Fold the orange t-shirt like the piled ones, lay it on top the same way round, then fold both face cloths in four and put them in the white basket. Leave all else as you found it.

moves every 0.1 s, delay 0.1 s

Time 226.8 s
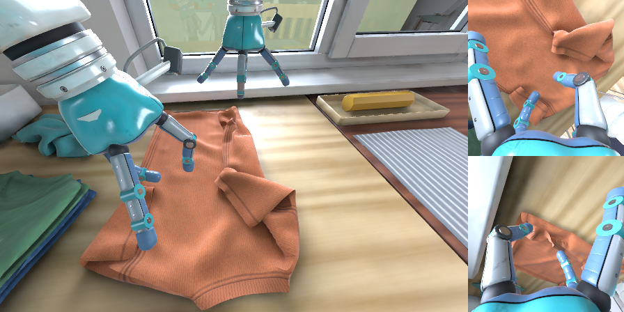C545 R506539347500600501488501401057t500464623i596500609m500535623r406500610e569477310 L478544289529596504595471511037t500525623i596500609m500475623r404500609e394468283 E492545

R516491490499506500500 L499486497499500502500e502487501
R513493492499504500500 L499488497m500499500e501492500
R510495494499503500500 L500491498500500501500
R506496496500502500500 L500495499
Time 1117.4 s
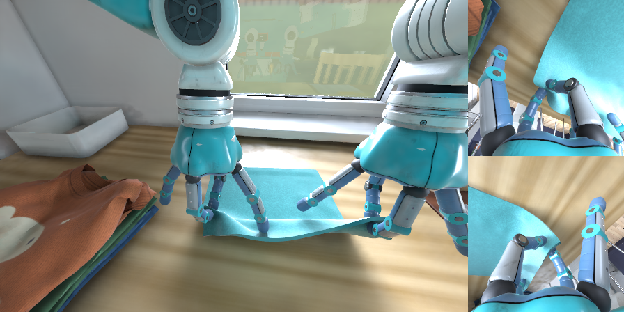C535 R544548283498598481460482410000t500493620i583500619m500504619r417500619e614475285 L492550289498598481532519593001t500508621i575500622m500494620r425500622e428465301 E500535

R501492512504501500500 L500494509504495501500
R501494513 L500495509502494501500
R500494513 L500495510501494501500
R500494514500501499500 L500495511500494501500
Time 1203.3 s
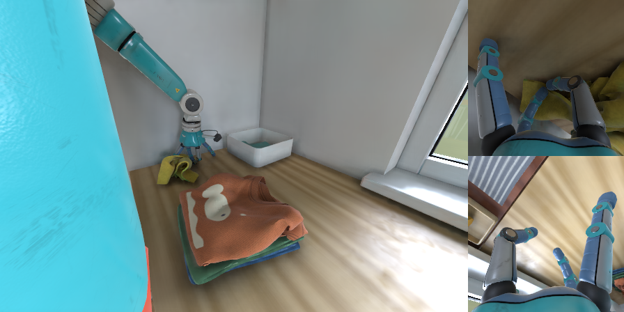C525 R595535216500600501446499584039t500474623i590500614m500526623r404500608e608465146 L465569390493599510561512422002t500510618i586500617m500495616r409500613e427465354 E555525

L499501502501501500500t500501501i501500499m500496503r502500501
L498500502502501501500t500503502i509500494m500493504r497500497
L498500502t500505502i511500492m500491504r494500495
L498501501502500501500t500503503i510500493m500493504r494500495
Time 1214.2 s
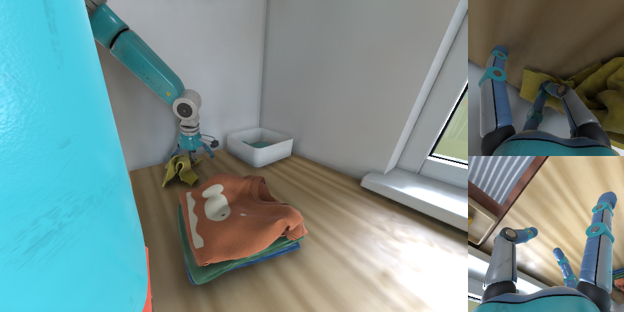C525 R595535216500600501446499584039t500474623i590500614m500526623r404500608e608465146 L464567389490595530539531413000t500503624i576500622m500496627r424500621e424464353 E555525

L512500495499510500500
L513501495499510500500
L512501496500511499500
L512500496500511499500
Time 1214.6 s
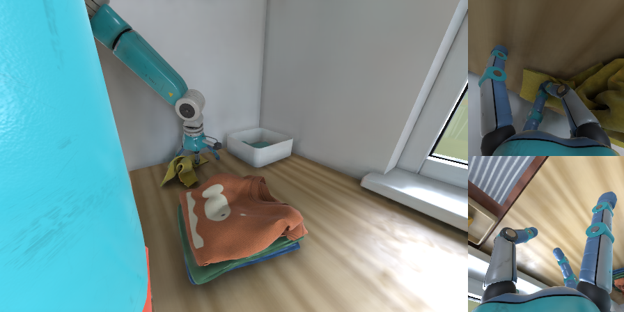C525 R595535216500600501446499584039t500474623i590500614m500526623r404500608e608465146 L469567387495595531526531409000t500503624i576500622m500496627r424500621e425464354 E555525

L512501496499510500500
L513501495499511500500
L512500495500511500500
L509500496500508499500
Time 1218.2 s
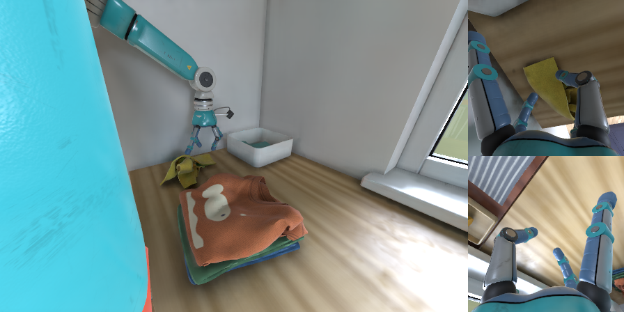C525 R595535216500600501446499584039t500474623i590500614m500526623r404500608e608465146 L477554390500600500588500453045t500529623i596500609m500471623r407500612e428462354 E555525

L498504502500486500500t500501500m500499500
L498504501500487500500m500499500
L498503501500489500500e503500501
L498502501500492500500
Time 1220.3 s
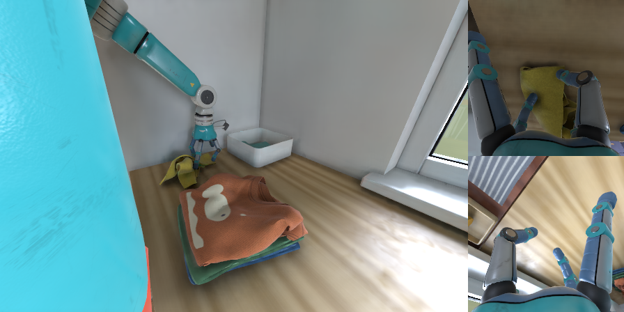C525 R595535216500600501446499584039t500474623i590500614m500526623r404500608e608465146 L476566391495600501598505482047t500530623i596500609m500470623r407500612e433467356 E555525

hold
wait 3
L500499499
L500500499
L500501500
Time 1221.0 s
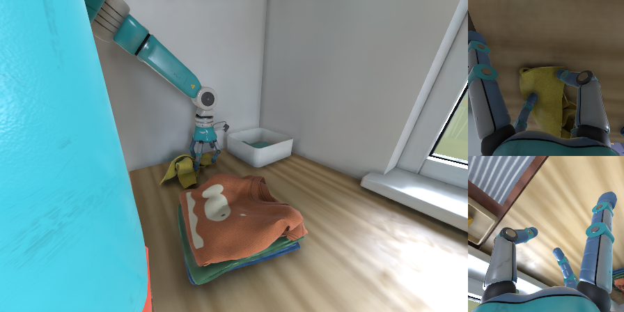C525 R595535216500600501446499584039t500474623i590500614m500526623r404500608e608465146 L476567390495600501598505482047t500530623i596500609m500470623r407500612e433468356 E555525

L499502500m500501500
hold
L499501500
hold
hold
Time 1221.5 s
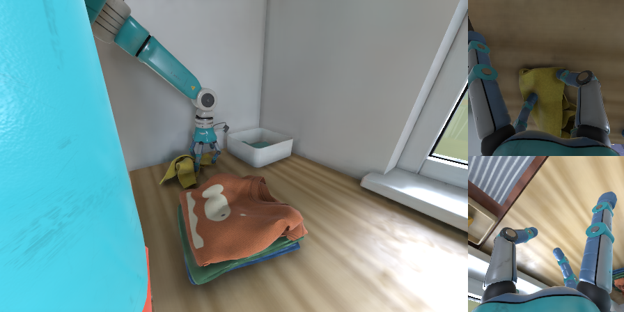C525 R595535216500600501446499584039t500474623i590500614m500526623r404500608e608465146 L476568391495600501598505482046t500530623i596500609m500470623r407500612e433468357 E555525

L500501499t500499500
hold
Lt500496499m500505499r497500497
L499502500t500491497i497500503m500513496r499500499
Lt500486495i495500504m500520492r502500501
Lt500490496i495500504m500516494r504500503
Lt500496500i495500504m500506499r504500503
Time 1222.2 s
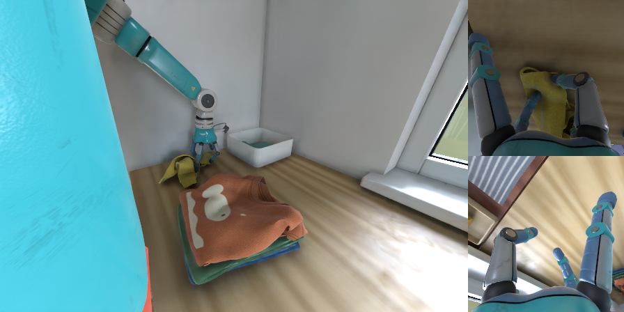C525 R595535216500600501446499584039t500474623i590500614m500526623r404500608e608465146 L475568391495600501598505482022t500519620i592500612m500484618r410500614e433469357 E555525

Lt500501502i495500504m500498503r503500502
L500500499t500502502i494500504m500496503
L500501500t500502502i496500503m500496503r498500499
L499502500i499500500r495500497
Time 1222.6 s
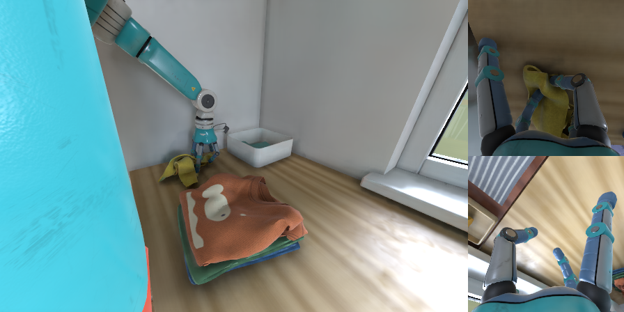C525 R595535216500600501446499584039t500474623i590500614m500526623r404500608e608465146 L476569391495600501598505482019t500517620i586500616m500485619r416500618e433469357 E555525

Lt500502502m500496503r494500496
Li502500498r495500496
Lt500503502i504500497r496500496
Lm500495502r497500497
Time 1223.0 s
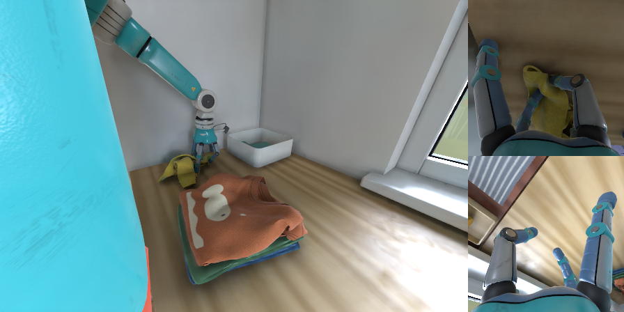C525 R595535216500600501446499584039t500474623i590500614m500526623r404500608e608465146 L476568391495600501598505482019t500517621i587500616m500485620r411500615e433469357 E555525

Lt500506502i505500496m500493503r494500495
L499501499t500508502i506500495m500490503
Lt500509502i506500496m500490503r495500496
Lt500508502m500490503
Lt500508501i502500498m500490502r497500497
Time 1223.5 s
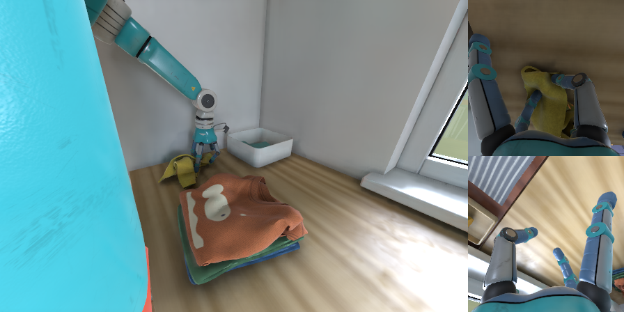C525 R595535216500600501446499584039t500474623i590500614m500526623r404500608e608465146 L476568391495600501598505482028t500521622i594500610m500480621r408500612e433469357 E555525

Lt500507502i501500499m500490502r497500497
Lt500507502m500491502r497500497
Lt500499500m500502500r497500497
Lt500492497i496500503m500514495r499500499
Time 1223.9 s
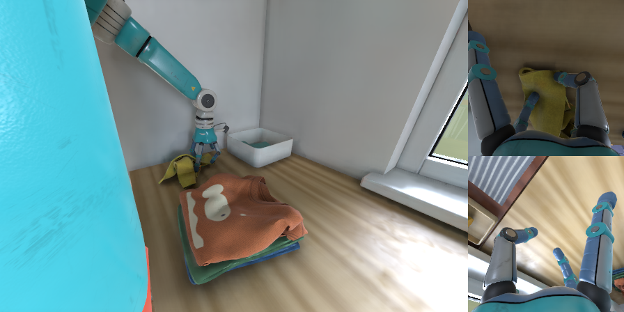C525 R595535216500600501446499584039t500474623i590500614m500526623r404500608e608465146 L476568391495600501598505482038t500525622i596500608m500474622r407500611e433469357 E555525

L499502500t500485494i495500504m500523490r502500501
Lt500485494i495500504m500523489r504500503
Lt500489496i495500504r504500503
Lt500495499i495500504m500507498r503500502
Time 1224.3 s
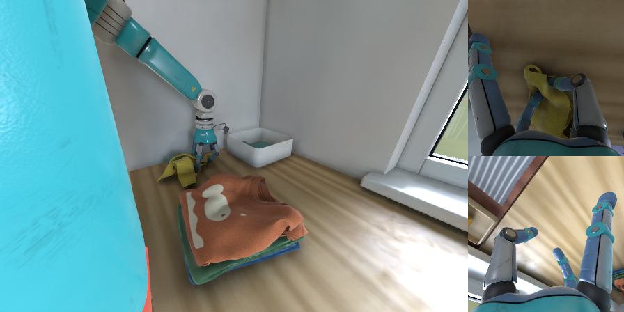C525 R595535216500600501446499584039t500474623i590500614m500526623r404500608e608465146 L475569391495600501598505482010t500514618i592500611m500491616r411500615e433469357 E555525

L499500499t500498500i495500504m500502501r502500501
L499501500t500500501i494500504m500500502r501500501
L499502500t500500501i494500504m500498503
Lt500500501i494500503m500497503r499500499
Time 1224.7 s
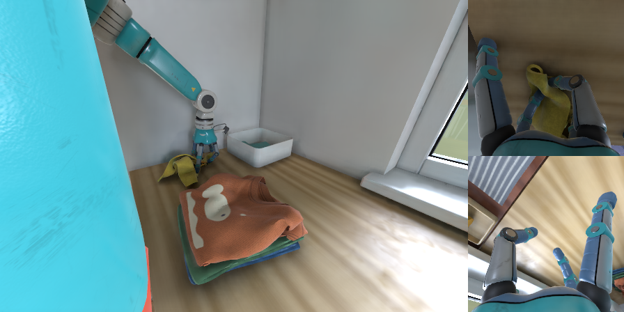C525 R595535216500600501446499584039t500474623i590500614m500526623r404500608e608465146 L475569391495600501598505482009t500514620i587500616m500491617r415500618e434469357 E555525

Lt500501501i498500501m500497503r498500499
Lt500504502i505500497m500494504r494500495
L499502499t500506503i513500491m500490505
L499502499t500507503i512500491m500489505r489500491
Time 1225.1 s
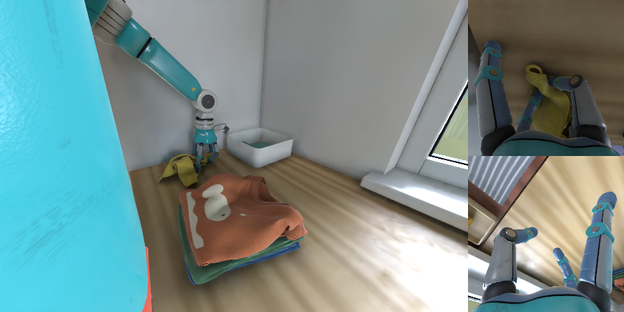C525 R595535216500600501446499584039t500474623i590500614m500526623r404500608e608465146 L476569391495600501598505482012t500514621i585500617m500490619r414500617e434469357 E555525

L499502499t500507503i509500493m500488504r488500490
Lt500508503m500488504r490500492
L499502499t500506503m500490504r497500497
Lm500491504r499500499
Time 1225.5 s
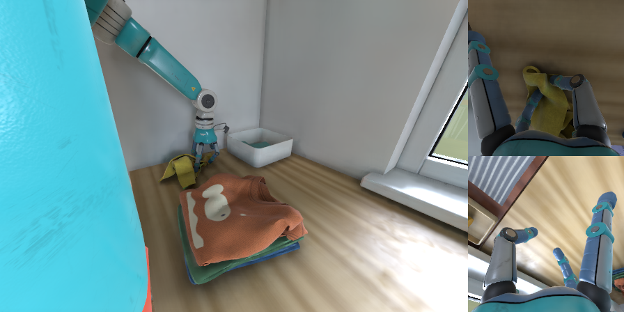C525 R595536216500600501446499584039t500474623i590500614m500526623r404500608e608465146 L476568391495600501598505482022t500518622i596500608m500483621r404500608e433469357 E555525

Lt500500501m500500501
L498502500t500492496i498500502m500512495r503500503
Lt500485493i495500504m500521489r505500504
L499502499t500485491i494500505m500522487r505500504
L500500499t500489494i495500504m500516490r505500504
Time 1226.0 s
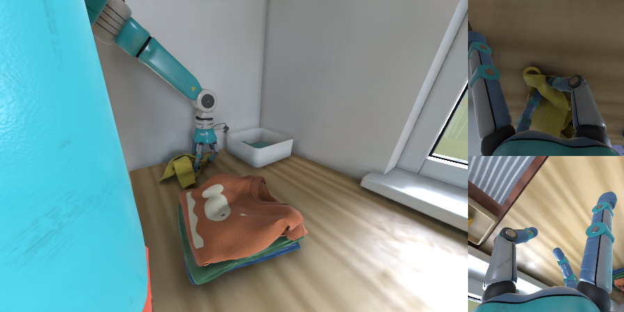C525 R595535216500600501446499584039t500474623i590500614m500526623r404500608e608465146 L475569391495600501598505482009t500512620i595500610m500490619r406500610e433469357 E555525

L500500499i495500504m500515491r505500504
L500501500i495500504r505500504
Li494500504r506500504
Lt500490494r506500504
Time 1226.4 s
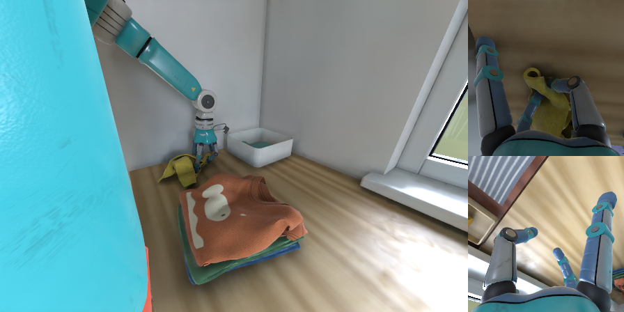C525 R595535216500600501446499584039t500474623i590500614m500526623r404500608e608465146 L475569391495600501598505482006t500510619i589500615m500491618r411500615e434469357 E555525

L499502500
Li497500502r505500503
L500501499i496500502
Lt500489494
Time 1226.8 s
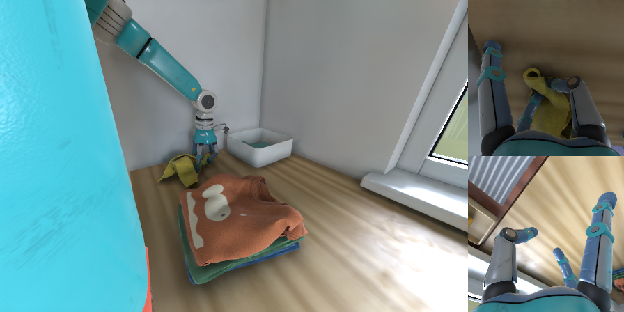C525 R595535216500600501446499584039t500474623i590500614m500526623r404500608e608465146 L475569391495600501598505482006t500510619i583500619m500491618r415500617e434469357 E555525

Lr505500503
Li497500501m500515491
L499502500i497500501
Li497500501
Li497500501
hold
L499501500
hold
Lm500516491
hold
hold
Lm500516490
Lt500488493
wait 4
L500496500
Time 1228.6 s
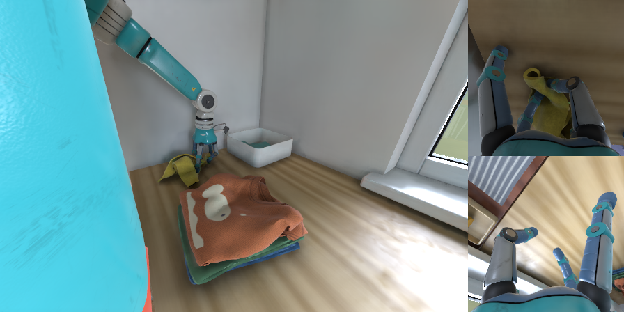C525 R595535216500600501446499584039t500474623i590500614m500526623r404500608e608465146 L475569391495600501598505483005t500510620i575500622m500492619r417500618e434469357 E555525

L500491499500501499500
L501485499
L501478498501502499500
L502473498501503499500
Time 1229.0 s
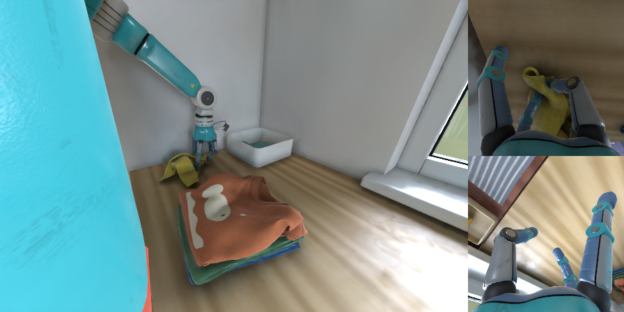C525 R595535216500600501446499584039t500474623i590500614m500526623r404500608e608465146 L476565390496600500598504482005t500510620i575500622m500492619r420500620e432467356 E555525

L502470498500503499500
L503468498499505499500r501500500
L503468497499507499500
L504468497500508499500r501500500
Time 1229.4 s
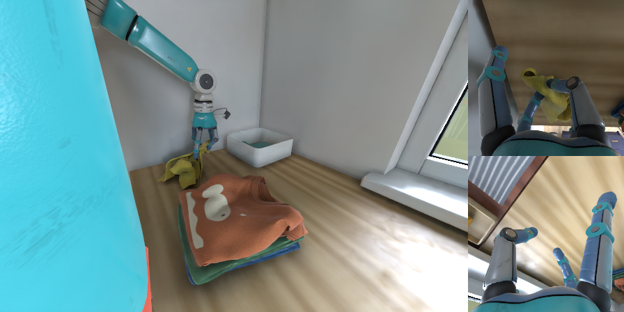C525 R595535216500600501446499584039t500474623i590500614m500526623r404500608e608465146 L477553389497600501597503476005t500510620i575500622m500492619r421500620e428462354 E555525

L504469496500508499500r503500501
L504469496499508499500
L504469496499508500500r503500501
L505469496499508500500
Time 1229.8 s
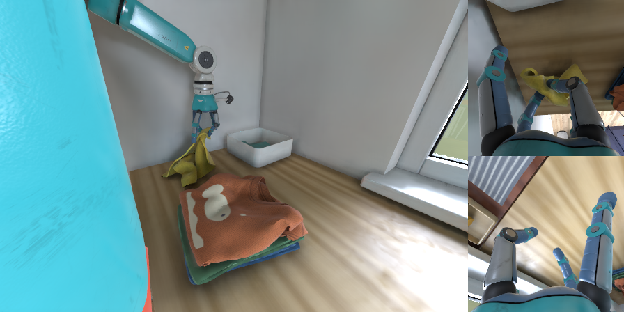C525 R595535216500600501446499584039t500474623i590500614m500526623r404500608e608465146 L478540388499600501594501465005t500510620i575500622m500492619r423500621e424457351 E555525

L505469496500508499500
L505469495500508499500
L504469495499508499500
L504469496500509499500
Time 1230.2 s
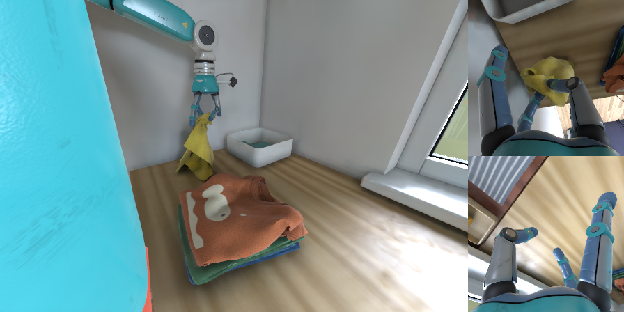C525 R595535216500600501446499584039t500474623i590500614m500526623r404500608e608465146 L481527386500600501589501454004t500510620i575500622m500492619r425500622e421454349 E555525

L505469496501510499500
L505469496502511498500
L505469496502512497500
L504469496503512497500
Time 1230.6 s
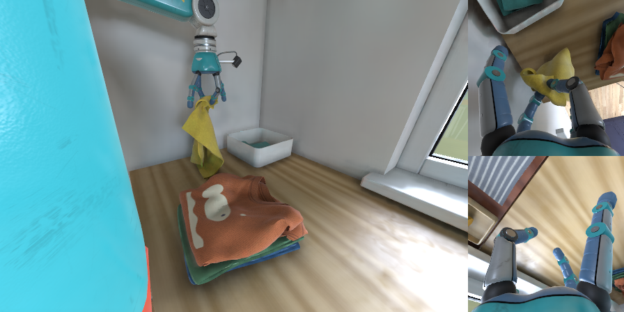C525 R595535216500600501446499584039t500474623i590500614m500526623r404500608e608465146 L483514384502600502581500441004t500510620i575500622m500493619r425500622e419452348 E555525

L504468496503512497500
L505469496503512497500
L505469495503513498500
L505469496503513498500
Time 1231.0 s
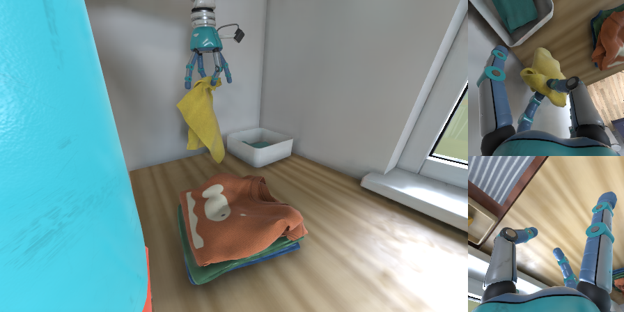C525 R595535216500600501446499584039t500474623i590500614m500526623r404500608e608465146 L485501383507600506569499427004t500510620i575500622m500493619r425500622e417450346 E555525

L505469496503512497500
L505469496503512497500
L505470496503512497500
L505473496503511497500t500488493
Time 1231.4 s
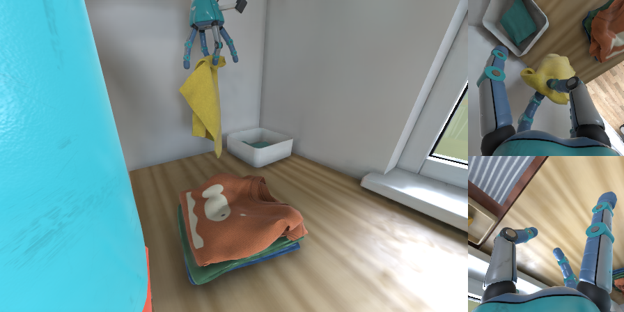C525 R595535216500600501446499584039t500474623i590500614m500526623r404500608e608465146 L487488381512599509554501416004t500510620i575500622m500493618r425500622e417448345 E555525

L504476497503509498500
L503481497502507499500
L502486498501506499500m500515490
hold
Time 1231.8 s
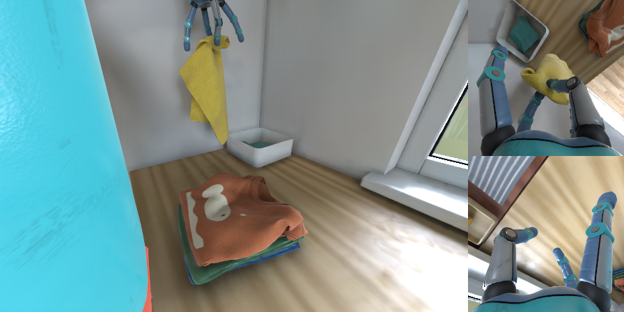C525 R595535216500600501446499584039t500474623i590500614m500526623r404500608e608465146 L489478380517598511542503409004t500510620i575500622m500493618r425500622e417447345 E555525

L500497499
hold
hold
hold
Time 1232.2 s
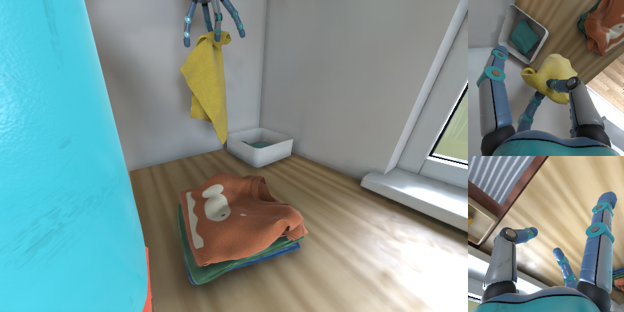C525 R595535216500600501446499584039t500474623i590500614m500526623r404500608e608465146 L489476379518598511539503408004t500510620i575500622m500493618r425500622e418447345 E555525

hold
hold
hold
hold
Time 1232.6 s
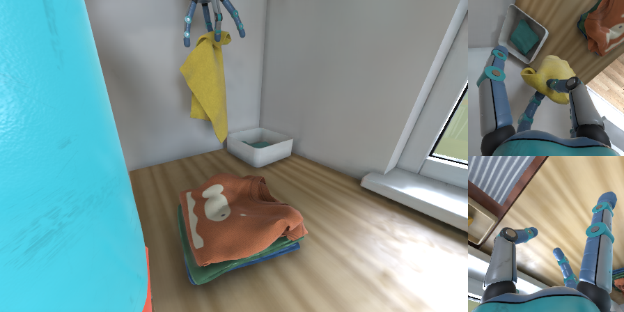C525 R595535216500600501446499584039t500474623i590500614m500526623r404500608e608465146 L490476379518598511539503408004t500510620i575500622m500493618r425500622e418447345 E555525

hold
hold
hold
L499498500
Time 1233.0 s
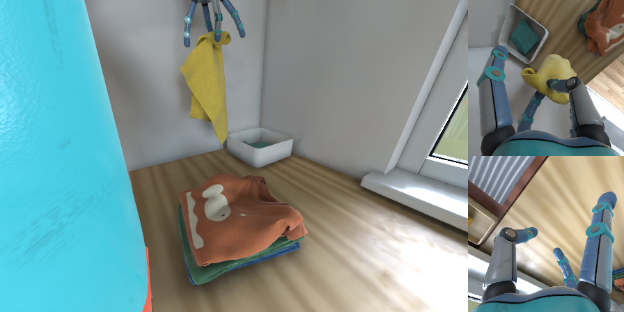C525 R595535216500600501446499584039t500474623i590500614m500526623r404500608e608465146 L490476379518598511539503408004t500510620i575500622m500493618r425500622e418447345 E555525

hold
hold
hold
hold
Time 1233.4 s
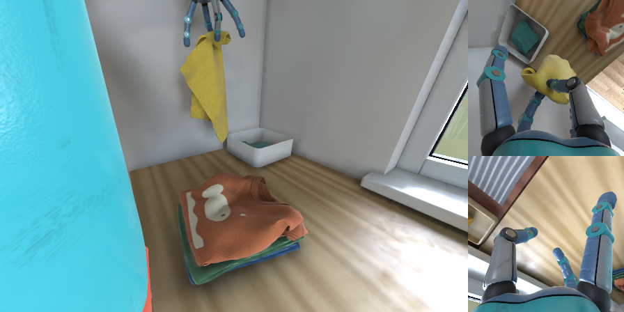C525 R595535216500600501446499584039t500474623i590500614m500526623r404500608e608465146 L489476379518598511539503408004t500510620i575500622m500493618r425500622e418447345 E555525

hold
hold
hold
hold
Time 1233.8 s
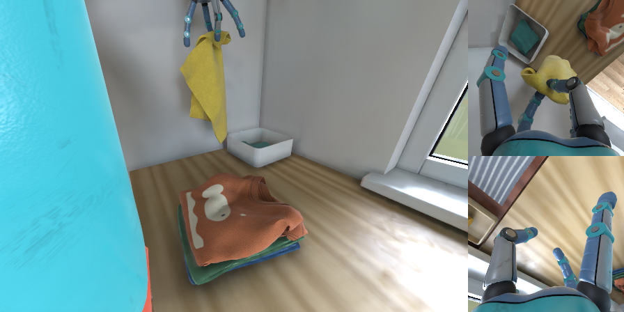C525 R595535216500600501446499584039t500474623i590500614m500526623r404500608e608465146 L489476379518598511539503408004t500510620i575500622m500493618r425500622e418447345 E555525

hold
hold
hold
hold
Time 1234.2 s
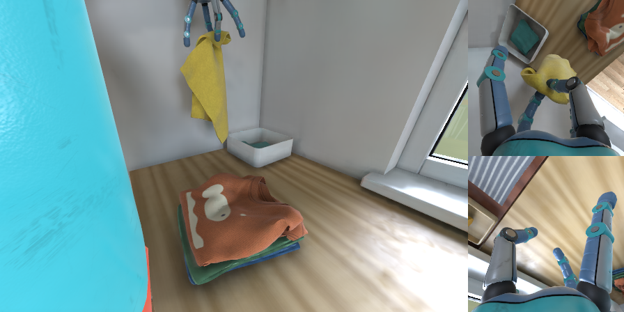C525 R595535216500600501446499584039t500474623i590500614m500526623r404500608e608465146 L489476379518598511539503408004t500510620i575500622m500493618r425500622e418447345 E555525

hold
hold
hold
hold
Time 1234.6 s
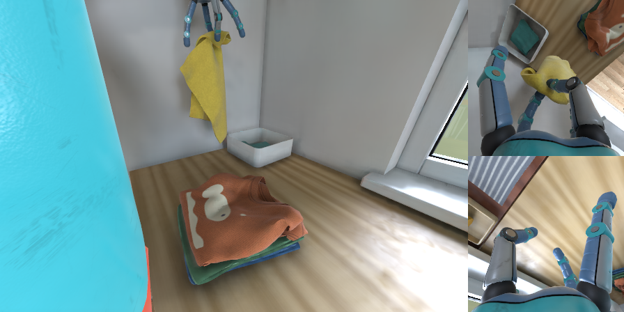C525 R595535216500600501446499584039t500474623i590500614m500526623r404500608e608465146 L489476379518598511539503408004t500510620i575500622m500493618r425500622e418447345 E555525

hold
hold
hold
hold
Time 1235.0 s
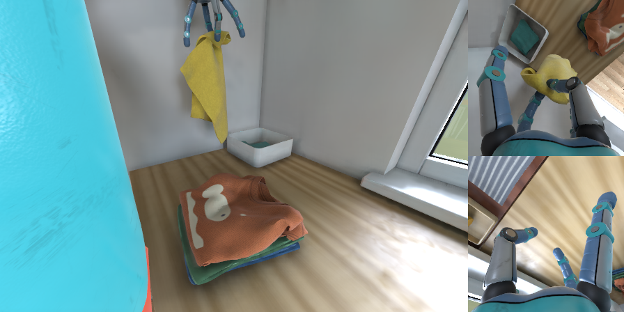C525 R595535216500600501446499584039t500474623i590500614m500526623r404500608e608465146 L489476379518598511539503408004t500510620i575500622m500493618r425500622e418447345 E555525

hold
hold
hold
hold
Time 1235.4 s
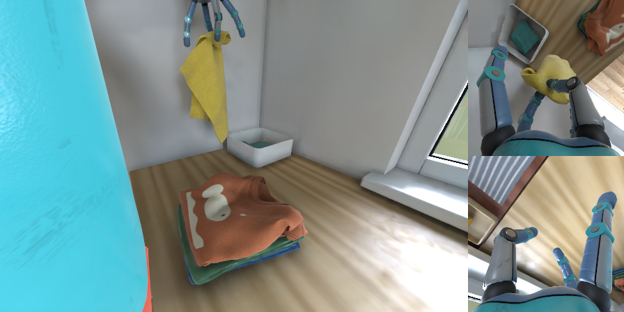C525 R595535216500600501446499584039t500474623i590500614m500526623r404500608e608465146 L489476379518598511539503408004t500510620i575500622m500493618r425500622e418447345 E555525

hold
hold
hold
hold
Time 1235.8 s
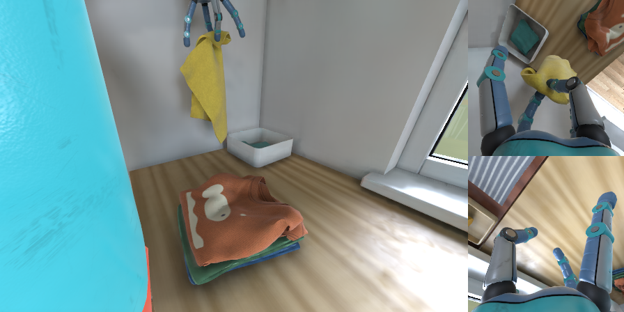C525 R595535216500600501446499584039t500474623i590500614m500526623r404500608e608465146 L489476379518598511539503408004t500510620i575500622m500493618r425500622e418447345 E555525

hold
hold
hold
hold
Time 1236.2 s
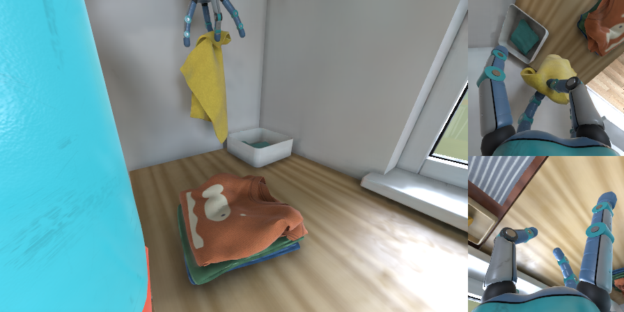C525 R595535216500600501446499584039t500474623i590500614m500526623r404500608e608465146 L489476379518598511539503408004t500510620i575500622m500493618r425500622e418447345 E555525

hold
hold
hold
hold
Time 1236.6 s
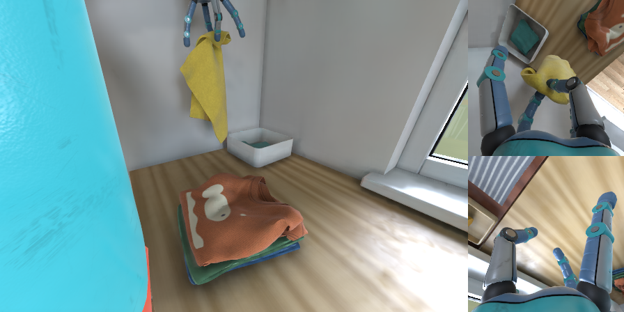C525 R595535216500600501446499584039t500474623i590500614m500526623r404500608e608465146 L489476379518598511539503408004t500510620i575500622m500493618r425500622e418447345 E555525

hold
hold
hold
R500499500501498500500 L503498499500498499500
